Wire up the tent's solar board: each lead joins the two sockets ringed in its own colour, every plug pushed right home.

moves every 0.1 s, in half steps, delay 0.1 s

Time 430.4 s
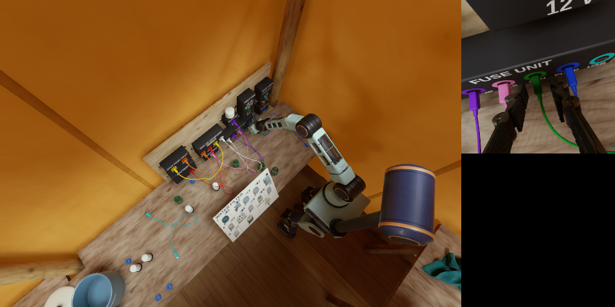C566 R516845455462583541574500568035e582721383

R581478448500520500500
R599490447498538498500
R605498457498558498500
R604502471500568498500
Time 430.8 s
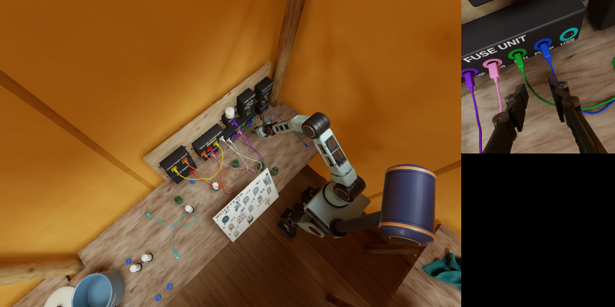C566 R532839446469583547583500555035e583708374

R599502487500572498500
R594504497500574498500
R588504502500574496500
R582502504502572496500
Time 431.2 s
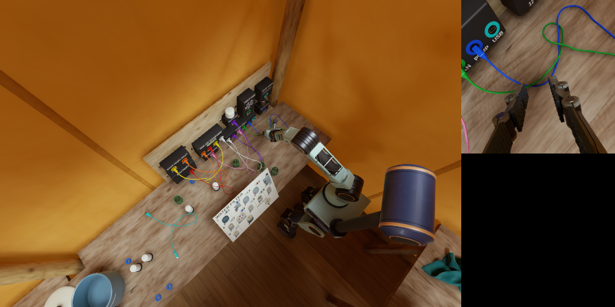C566 R555840442496584555600501506035e567709355

R577502509502572498500
R575502509502572498500
R577504507502572498500
R579506505502570498500
